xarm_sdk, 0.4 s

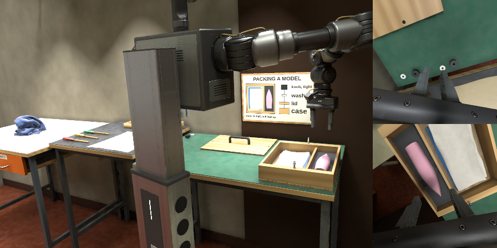R 459 -369 193, 0 0 -100, 3 100 0, 59. L 414 387 173, 0 0 -100, -96 29 0, 22. Base. Camera -794 -853 535, 68 69 -23, 70 -71 -7
right.set_servo_cartesian([458.9, -369.1, 193.4, -179.8, 0.0, 178.5])
right.set_gripper_position(454)
left.set_servo_cartesian([414.4, 386.5, 173.5, -179.8, -0.1, -107.2])
left.set_gripper_position(172)
base.move(0.0, 0.0, 0.0)

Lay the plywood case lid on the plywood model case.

right.set_servo_cartesian([461.0, -368.1, 196.3, -180.2, 0.1, 184.5])
left.set_servo_cartesian([414.3, 386.2, 173.8, -179.7, -0.1, -107.2])
